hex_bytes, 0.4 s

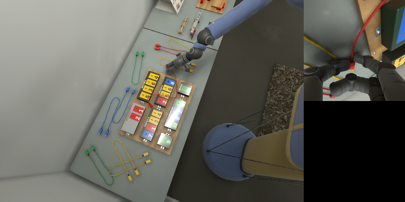R 61 1132 627, -57 82 10, -68 -39 -62, 0, tips 0 -20 166, 15 7 176, -15 -26 119. Base. Camera 2005, -5 95 32, 100 5 0

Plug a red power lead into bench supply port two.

800800800800800800FFF800800800800800800800800800800800800
